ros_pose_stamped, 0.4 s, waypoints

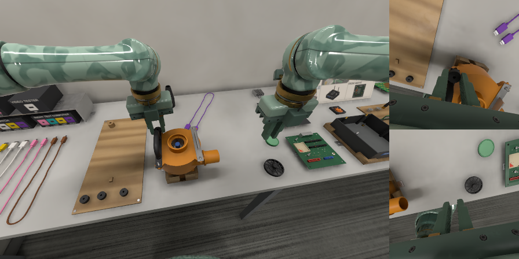R 441 -210 981, 0 -2 -100, 17 -99 2, 14. L 489 117 949, 0 0 -100, 25 -97 0, 22. Base. Head 0 48. Camera 180 0 1290, 67 0 -74, 0 -100 0
right_pose: {position: {x: 0.4415, y: -0.2103, z: 0.9805}, orientation: {x: 0.996, y: 0.083, z: 0.001, w: 0.012}}
right_gripper: {position: 0.0139}
left_pose: {position: {x: 0.4888, y: 0.1171, z: 0.9495}, orientation: {x: -0.992, y: -0.126, z: -0.001, w: 0.001}}
left_gripper: {position: 0.0225}
base: {forward: 0.0000, left: 0.0000, turn_left: 0.000}
head: {pan: -0.001, tilt: 0.836}

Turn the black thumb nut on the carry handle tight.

right_pose: {position: {x: 0.4414, y: -0.2102, z: 0.9806}, orientation: {x: 0.996, y: 0.083, z: 0.001, w: 0.012}}
left_pose: {position: {x: 0.4884, y: 0.1172, z: 0.9479}, orientation: {x: -0.965, y: 0.264, z: -0.001, w: 0.000}}
left_gripper: {position: 0.0137}
base: {forward: 0.0001, left: 0.0001, turn_left: 0.000}
